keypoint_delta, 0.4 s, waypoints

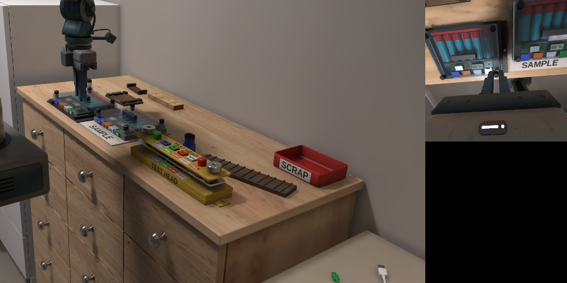R -332 363 1237, 0 100 1, 62 0 -78, 11. Base. Camera 1336, 3 36 93, 100 -7 0

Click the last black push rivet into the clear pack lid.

R494504492507501492493501509 B500500500
